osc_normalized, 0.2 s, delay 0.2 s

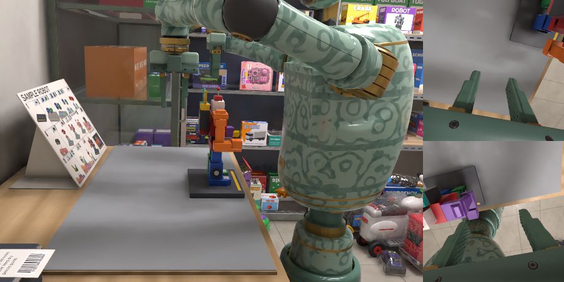R 346 -171 324, 0 0 -100, 3 -100 0, 70. L 462 109 271, 0 1 -100, -100 -2 0, 38. Base. Camera 436 1020 416, -7 -97 -25, -100 6 5

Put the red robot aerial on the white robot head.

done
